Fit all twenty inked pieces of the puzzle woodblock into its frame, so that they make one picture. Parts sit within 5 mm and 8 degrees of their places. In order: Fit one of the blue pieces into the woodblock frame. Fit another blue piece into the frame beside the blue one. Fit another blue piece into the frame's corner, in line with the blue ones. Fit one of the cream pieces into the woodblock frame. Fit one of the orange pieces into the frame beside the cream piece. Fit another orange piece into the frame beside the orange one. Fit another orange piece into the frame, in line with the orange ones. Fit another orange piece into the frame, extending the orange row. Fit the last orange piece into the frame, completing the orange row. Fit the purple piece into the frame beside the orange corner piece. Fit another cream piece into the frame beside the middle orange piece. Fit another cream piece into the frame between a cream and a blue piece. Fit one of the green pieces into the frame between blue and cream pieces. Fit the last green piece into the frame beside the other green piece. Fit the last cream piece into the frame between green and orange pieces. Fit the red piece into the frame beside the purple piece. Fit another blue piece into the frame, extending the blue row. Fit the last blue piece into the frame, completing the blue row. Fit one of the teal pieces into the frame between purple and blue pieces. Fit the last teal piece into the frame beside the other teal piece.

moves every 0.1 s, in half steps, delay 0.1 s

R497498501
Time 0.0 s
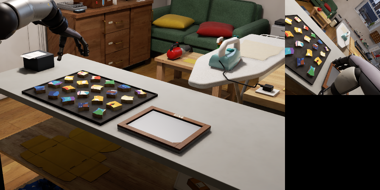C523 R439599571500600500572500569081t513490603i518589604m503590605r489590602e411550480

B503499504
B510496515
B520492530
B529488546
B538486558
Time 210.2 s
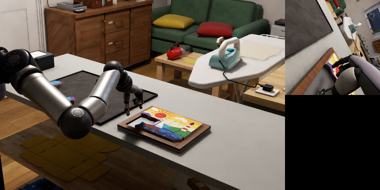C523 R494651577514598489564500577043t512502604i512577605m506537562r491533555e454624490

R393488625506530505500
R386490618506530505500
R380492611508532506500
R375494604508532506500
R369496597508534506500
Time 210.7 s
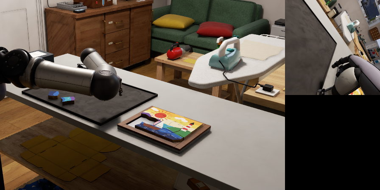C523 R471649602508599491579499562043t512502604i512577605m506537562r491533555e472604516

R362500592508534506500e478378696
R355502584508532506500
R353506574508530506500
R355508564508528506500
R362508554509524504500e418484639
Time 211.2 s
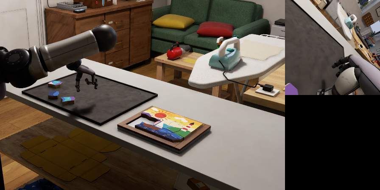C523 R442650621503600495591500542043t512502604i512577605m506537562r491533555e468579557

R371510543507520503500e422498616
R384512534505516502500e426508596
R398512527504514502500e432510579
R414514521504512502500
R427516516
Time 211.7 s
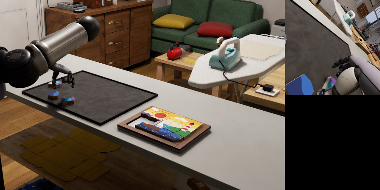C523 R417652629501600499596500528043t512502604i512577605m506537562r491533555e451578582

R444518512502506501500
R462520507
R479518504
hold
R496506498502500501500
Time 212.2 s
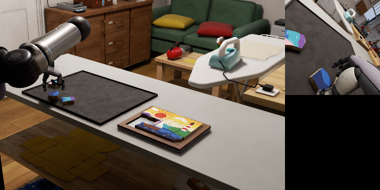C523 R408656631500600500597500525043t512502604i512577605m506537562r491533555e442580590

R498500499
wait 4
R499498497
hold
hold
hold
R499510497t500504500i500495500
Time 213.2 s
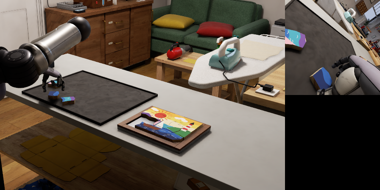C523 R407657631500600500597500525043t512502604i512577605m506537562r491533555e442580590

R499520497t500505500i500493500
R499526497t500505500i500493500
R500524500t500504500i500494500e499518506
R500516500t500504500i500494500
R498508499t500504500i500495500
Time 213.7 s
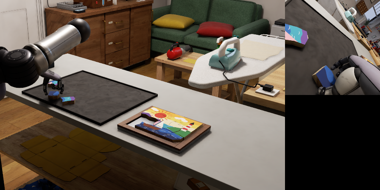C523 R408661631500600500597500525033t512507604i512568605m506537562r491533555e442582591

Rt500504500i500495500
Rt500505500i500495500
Rt500502500i500498500
Rt501506500i501494500m500500499r500501499
Rt501511499i501490498m500500497r500500498
Rt501512499i501489498r500500497
Rt501513499i501488498m500500497
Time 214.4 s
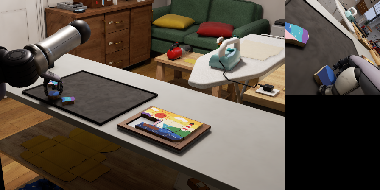C523 R408662631500600500597500525027t512511604i512563605m506537560r491534554e442583591

R498496499m500500497r500500498
R498482499r500500498
R503466497m500500497r500500498
R524448495500496500500
R552442491500492500500m500500498r500501498e552468449
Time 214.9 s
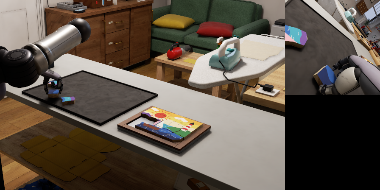C523 R408658631500600500597500525026t513511605i512564605m506537556r491534550e442582591

R591446482500484500500m500500498e580472420
R624456472500478500500e600482389
R647468461500470500500m500501498r500501499e609494360
R654476450500466500500e607512335
R653482437499460497500e598536311
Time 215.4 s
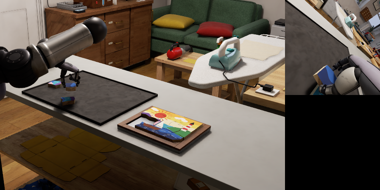C523 R431649626499600500592500539027t513511605i512564605m506538553r491535548e458576573

R651486427499458497500t500512498i502488498r500501499e581566291
R644490418501456498500e555604275
R638494408500456500500e521648273
R626498401500456500500e481680288
R617502395498456499500e445682315
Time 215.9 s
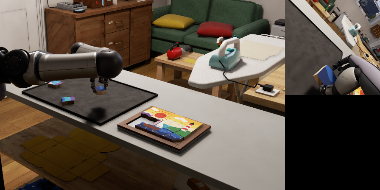C523 R462646610499600501576500565027t512512604i513564605m506538552r491536547e474592529

R610506387499460497500e419656348
R603510382499462497500
R592512383499468497500
R578512390499472497500
R564514401499476497500
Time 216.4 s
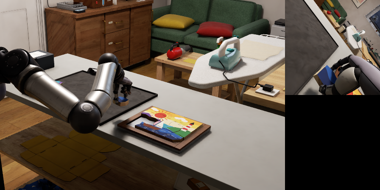C523 R484648586499600501555500583027t512512604i513564605m506538552r491536547e459623497

R550516413498480499500
R540518426498486499500
R531520440498490499500t502512499e466518478
R521522459
R511522476500496500500
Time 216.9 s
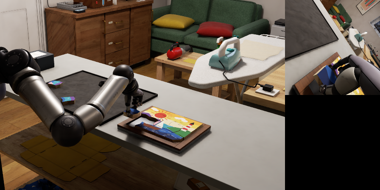C523 R494652569500600500545500589027t512512604i513564605m506538552r491536547e448628487

R504516491
hold
R500502500
hold
hold
hold
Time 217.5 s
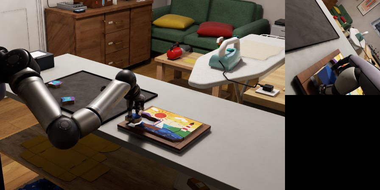C523 R495654567500600500544500590027t513512605i513564605m506538552r491536547e446630486

hold
hold
R498500504
hold
hold
R498498504
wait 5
R499502502
R499506502
R499508502
R499508502
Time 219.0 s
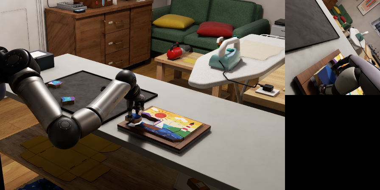C523 R495655567500600500544500590027t513512605i513564605m506538552r491536547e446630486

R502508501499502497500
R503510499
R503512499
R501512498500500500500
R498512499
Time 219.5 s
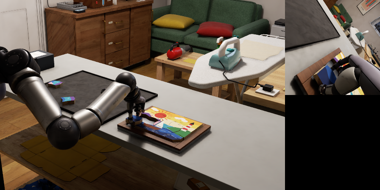C523 R496657567501600500544499590027t513512605i513564605m506538552r491536547e445630486

R496510500
R496508500
R497506501
hold
hold
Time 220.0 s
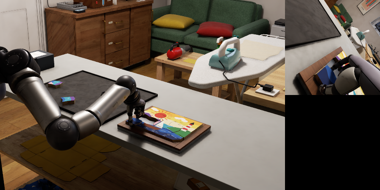C523 R496659567501600500544500590027t513512605i513564605m506538552r491536547e445630486

hold
Rt501509499i500491499
Rt500503500i500497500
Rt500499500i500501500
Rt500498500i501502500
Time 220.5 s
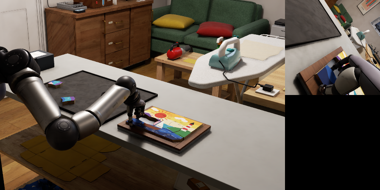C523 R496660567501600500544500590028t513511605i513564606m506538552r491536547e445630486

Rt500497500i500503500
Rt500496500i500504500
Rt500494500i500508500m500499504r500499504
Rm500498506
Rm500499507r500499504
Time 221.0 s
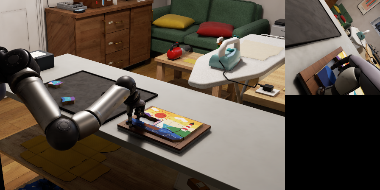C523 R496660567501600500544500590037t513505605i513572606m506537555r491535549e445630486

Rt500499500m500500505r500499504
R497496503m500500504r500499504
R497482503
R490466507500498500500e506498505
R470456522501492503500r500500501e512496508
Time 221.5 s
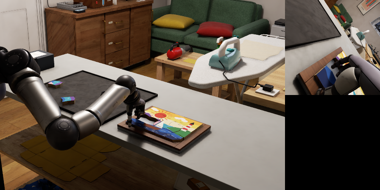C523 R495658567501600500544500590039t513503605i513574605m506536562r491534555e445630486

R443456540500486504500e517496512
R412464564502478505500e524492515
R392470581503472508500e533488524
R375480593504464511500e543484532
R366484598503460512500e553476543
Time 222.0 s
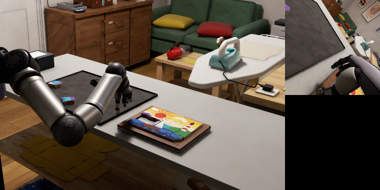C523 R481651578497600501532500595039t513503605i513574605m506536562r491534555e449629488

R363490601502454514500e562466556
R364494599502454514500e570450569
R366500598501454513500e576436580
R372506594501456513500
R382508587499462513500
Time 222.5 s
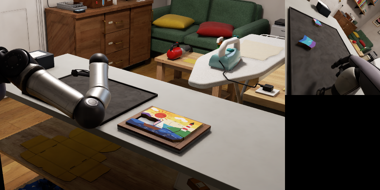C523 R452649598488599500500500600039t513503605i513574605m506536562r491534555e462620500

R392512579500468511500
R406514568500474509500
R418516560501478507500
R433518551500484504500
R446522542500488504500
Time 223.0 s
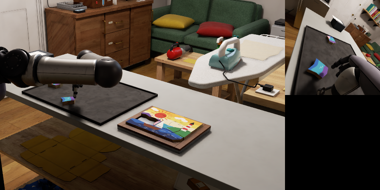C523 R431652613482598496478500598039t513503605i513574605m506536562r491534555e474597523

R461524529
R477524518501496503500
R488518508
hold
hold
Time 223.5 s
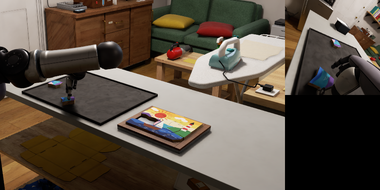C523 R425657618480598495474500596039t513503605i513574605m506536562r491534555e473587537

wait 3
R498508499500498500500t500503500i500496500
R498520499t500504500
R498526499i500496500
R497526501t500503500i500496500
Rt500503500i500495500
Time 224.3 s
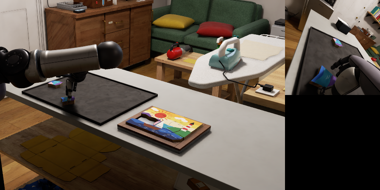C523 R425659618480598494473500596034t513507605i513570605m506536562r491534555e473588538

R498508499t500503500
R498502499t500504500i500495500
Rt500504500i500495500
Rt500504500i500495500
Rt500504500i500495500
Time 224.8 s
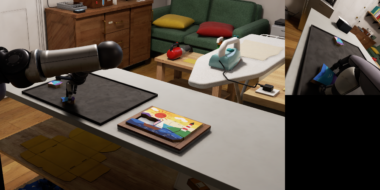C523 R425662618480598495473500596026t513511605i513563606m506536562r491534555e473588539

Rt500502500i500497500
Rt500507499i500493498m500500499r500500499
Rt501512498i501489497m500500497r500500497
R497496501
R497484501t500513498i501488498m500500497
R500466500m500500497r500500498
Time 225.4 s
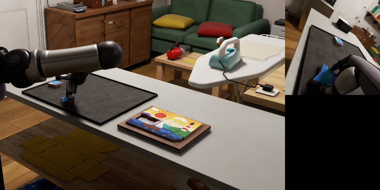C523 R425662618480598494473500596023t513513604i513561605m506536559r491534553e473588539

R514450493501498498500r500500498
R534438482501494498500t501512498m500500497r500500498
R564440465501486498500
R593450450501480498500m500500497r500501498
R614462437502472496500
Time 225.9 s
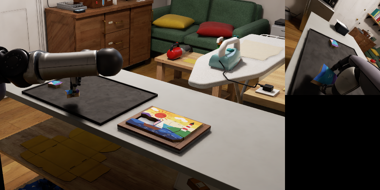C523 R432651615481598494469500595023t512513604i512561605m506536555r491534550e474591530

R626472429502468496500
R631480427501464494500m500501499r500501498
R634488426501462494500
R636492427501462494500
R636496427502462495500
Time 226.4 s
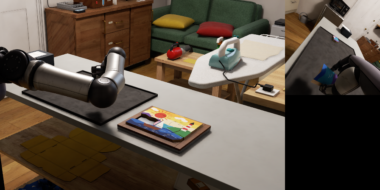C523 R459646600486599492447499585023t512513604i512561605m506537553r491536547e471609513

R630500429502464495500
R622504432502466495500
R612508441502472496500
R601510446500476496500
R588514454500480496500
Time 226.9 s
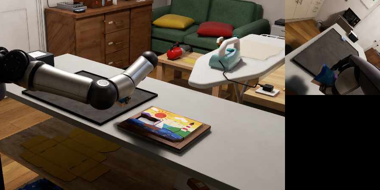C523 R485647586490599492428498570023t512513604i512561605m506537553r491536547e470611512

R578516458500484496500
R564518465500488496500
R550520472499492497500
R532522483
R517524490501496498500
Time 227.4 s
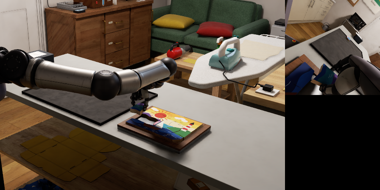C523 R500651578493599491421500562023t512513604i512561605m506537553r491536547e472604516

R506516496501498498500
R501508498
Rt499512498
hold
hold
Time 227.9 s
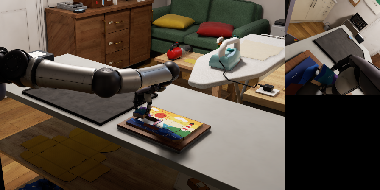C523 R502654577493599492421500561023t512513604i512561605m506537553r491536547e473603518

R497500501
R496504498499498502500
R496508498501496503500t502512498i502487497
R496510498
R495508498
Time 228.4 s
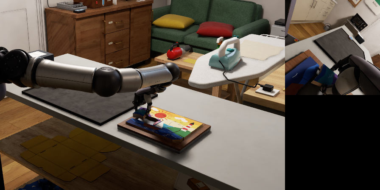C523 R502655577493599492420499560023t511513604i512561605m506537553r491536547e473602518

R494506495
R492504494
R495504496497500501500
R496504498494500504500
R500504504490500507500
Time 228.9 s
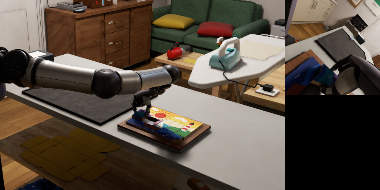C523 R501656576492599492420499560023t512513604i512561605m506537553r491536547e472603517

R503504503490500508500
R505504502490500508500
R506506501490502507500
R502508501
R499510502
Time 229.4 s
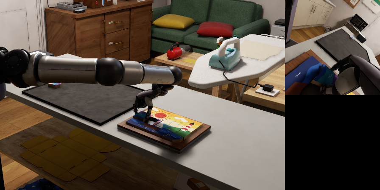C523 R502658576486598484420498560023t512513604i512561605m506537553r491536547e474597525

R497510503
R495508502
R495506502
R495504502
R496502500
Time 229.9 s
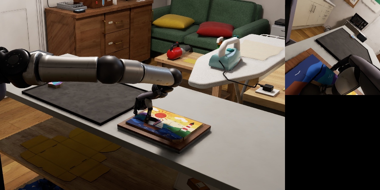C523 R502660577486598484420499560023t512513604i512561605m506537553r491536547e474596527

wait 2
Rt501509499i501492498
Rt500503500i500497500
Rt500499500i500501500
Rt500498500i500502500
Rt500497500i500504500
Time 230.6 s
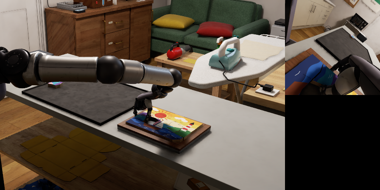C523 R501660577486598484420498560025t512511604i512561605m506537553r491536547e474596527

Rt500496500i500505500
Rt500490500i500516500m500499504r500499504
Rt501492500i501519500m500500505
Ri501518499m500500505r500499505
Ri501506499m500500505r500499504
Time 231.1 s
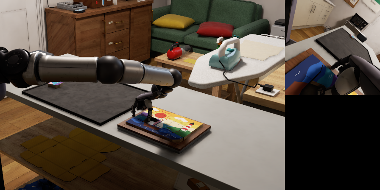C523 R501660577486598484420498560041t512502604i513576605m506537556r491535550e474596527

R497496501i499497500m500500504r500499504
R496482500i499495501m500500503
R490466507500502500500
R470458522501508498500
R445458545503516499500i500499500
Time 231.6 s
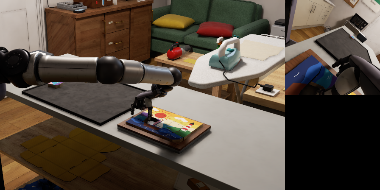C523 R501658577486598484420499561045t513500604i512579605m506537562r491534555e474596526

R416464570503526497500
R396468589504536495500
R383474601505546494500
R376480606505552494500
R370484608505558494500
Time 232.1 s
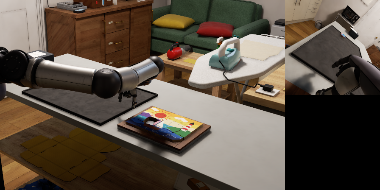C523 R485651591486598488434500575044t513500604i512578605m506537562r491534555e472604517

R370488610505562494500
R369492612505566494500
R370494610504568491500
R376498605503564493500
R382500596503560493500
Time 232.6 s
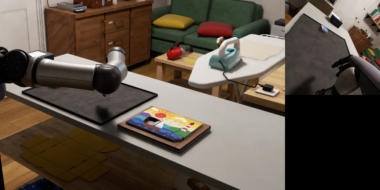C523 R459649615489599496473501596044t513501604i512578605m506537562r491534555e473599521

R386502593502556495500e477386643
R385504595501556494500e457402665
R381506600501556494500e438428678
R377508603501556494500e418452683
R381510600502552495500
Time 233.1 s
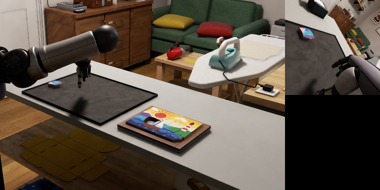C523 R435649635495600500515501599044t513501604i512578605m506537562r491534555e468576551

R388510592502546495500
R400512582500540496500
R411512572499532497500
R422514562499526497500
R436516550501518498500
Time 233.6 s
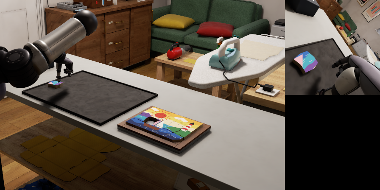C523 R413651655499600500546500589044t513501604i512578605m506537562r491534555e447572583

R450518539501514498500e446526546
R469520525
R481520513500506500500
R493514506
hold
